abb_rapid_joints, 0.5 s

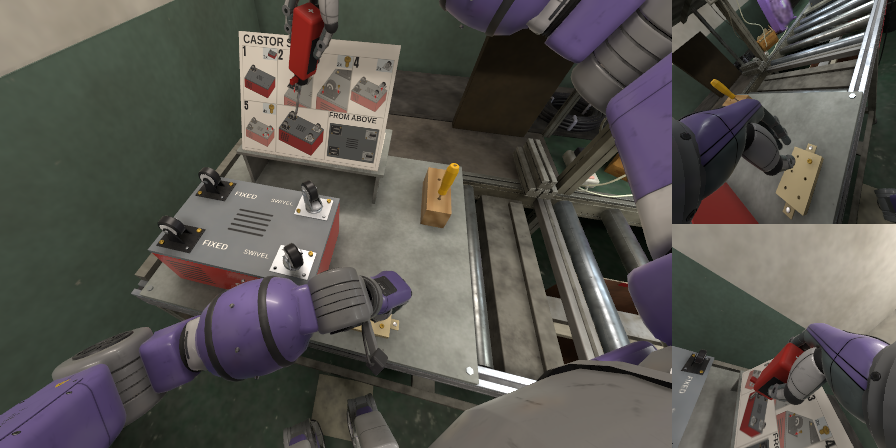R joints 103 44 -76 82 91 -48 -2, 614 -122 467, 27 22 -94, 72 60 35, 35, tips 18 20 125, 24 71 125, 7 70 125, -10 44 56. L joints 46 12 -84 116 24 -70 23, 216 -161 123, -1 0 -100, -32 95 0, 17, tips 15 -31 124, 21 -63 125, 4 -63 125, -13 -63 121. Torso joints 528. Base. Head -17 53. Camera 89 -21 635, 57 -17 -80, -28 -96 0
T_ROB_R: MoveAbsJ [102.5,43.8,-76.5,81.6,91.5,-47.9,-2.4], vmax, fine, tool0;
T_ROB_R: g_MoveTo 35.5;
T_ROB_R: Set_thumb [18.0,19.8,124.5];
T_ROB_R: Set_index [23.9,70.7,125.4];
T_ROB_R: Set_middle [6.7,69.9,125.4];
T_ROB_R: Set_ring [-10.4,43.6,55.7];
T_ROB_L: MoveAbsJ [45.6,12.0,-84.1,115.6,24.0,-69.7,23.0], vmax, fine, tool0;
T_ROB_L: g_MoveTo 17.2;
T_ROB_L: Set_thumb [15.5,-30.9,123.9];
T_ROB_L: Set_index [21.2,-62.9,125.0];
T_ROB_L: Set_middle [3.9,-63.4,124.8];
T_ROB_L: Set_ring [-12.6,-63.5,121.4];
Set_torso [527.9];
Set_base [0.0,0.0,0.0];
Set_head [-16.5,53.4];

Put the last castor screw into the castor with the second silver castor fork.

T_ROB_R: g_MoveTo 20.6;
T_ROB_R: Set_thumb [20.1,60.8,108.5];
T_ROB_R: Set_index [21.5,50.3,119.3];
T_ROB_R: Set_middle [5.0,51.4,118.1];
T_ROB_R: Set_ring [-10.4,43.6,55.6];
T_ROB_L: MoveAbsJ [37.1,10.2,-87.7,107.4,8.3,-65.2,32.7], vmax, fine, tool0;
T_ROB_L: g_MoveTo 17.1;
T_ROB_L: Set_thumb [15.5,-31.1,123.8];
T_ROB_L: Set_middle [3.9,-62.8,124.7];
T_ROB_L: Set_ring [-12.6,-62.8,121.4];
Set_base [-0.1,-0.2,0.0];
Set_head [-16.4,53.4];
